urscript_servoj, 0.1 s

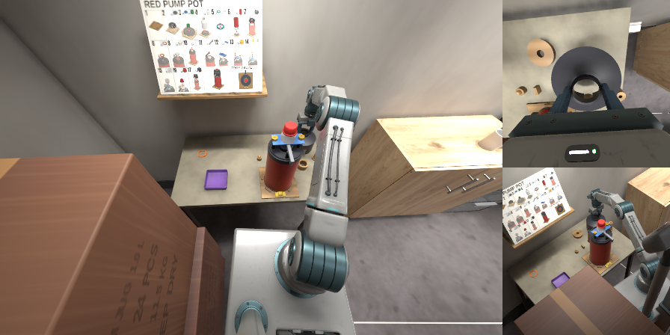R joints 13 61 5 56 -5 63 -13, 727 -121 857, -1 0 -100, 9 -100 -1, 58. Torso joints 511. Base. Head 2 54. Camera -3 153 1513, 58 2 -81, 4 -100 0
servoj([0.2215, 1.0726, 0.0898, 0.9848, -0.0844, 1.0937, -0.2313])
rq_move(121)
set_torso([0.511])
set_base([0.000, 0.000, 0.0000])
set_head([0.0382, 0.9477])

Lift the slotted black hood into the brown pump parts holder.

servoj([0.2217, 1.1197, 0.0865, 0.9859, -0.0862, 1.0429, -0.2319])
rq_move(149)
set_base([0.000, 0.000, 0.0001])
